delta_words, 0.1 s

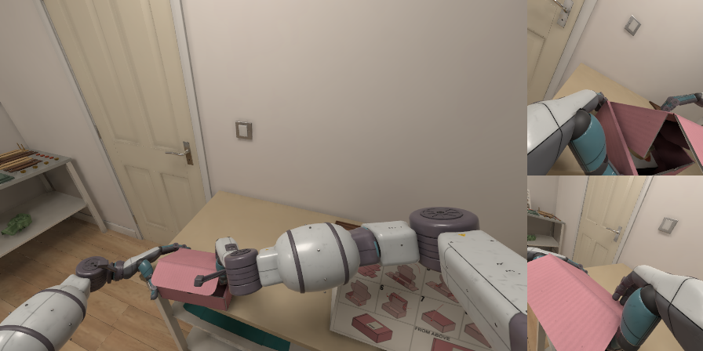R -141 627 443, -24 96 15, -19 -20 96, 63, tips 19 15 153, 30 98 154, 6 98 155. L -321 700 477, 88 42 -22, -24 -1 -97, 119, tips 20 41 133, 29 -149 140, 6 -143 146. Base. Camera 1543, 0 52 85, 100 0 0

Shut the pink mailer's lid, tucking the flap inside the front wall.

R left 1 down 4 away 5 tipnear 1 close 3t502502500i500500500m500498500 L right 5 down 2 away 5 ccw 1t502497502i500502501m500504501 B500500500
